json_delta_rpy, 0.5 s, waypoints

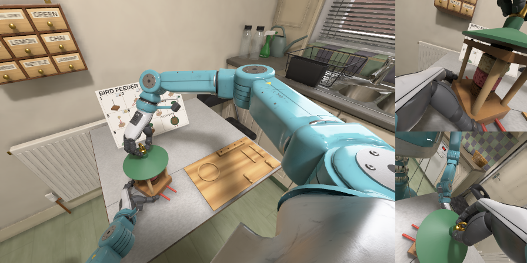R 524 -194 968, 0 -2 -100, -9 100 -2, 15, tips 15 33 124, 21 63 125, 4 63 125. L 517 -151 776, 18 -82 -54, -98 -21 -1, 96, tips 16 15 121, 22 -107 123, 4 -106 126. Base. Head -45 41. Camera 129 -59 1369, 54 -54 -65, -70 -71 0

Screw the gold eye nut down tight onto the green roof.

{"right": {"position": {"x": -1.2, "y": 1.3, "z": -0.3}, "rotation": {"roll": 0.5, "pitch": -0.5, "yaw": -48.8}, "grip": 0.00, "thumb": {"thumb_x": 0.0, "thumb_y": 6.1, "thumb_z": -2.0}, "index": {"index_x": -0.3, "index_y": -5.1, "index_z": -1.5}, "middle": {"middle_x": 1.0, "middle_y": -4.6, "middle_z": -1.2}}, "left": {"position": {"x": -0.2, "y": -0.5, "z": -1.1}, "rotation": {"roll": -0.1, "pitch": 0.5, "yaw": 0.0}, "grip": 0.96, "thumb": {"thumb_x": -2.0, "thumb_y": -5.0, "thumb_z": 1.0}, "index": {"index_x": -2.8, "index_y": 9.8, "index_z": 2.7}, "middle": {"middle_x": 0.4, "middle_y": 8.0, "middle_z": 1.3}}, "head": {"pan": 0.1, "tilt": 0.0}}
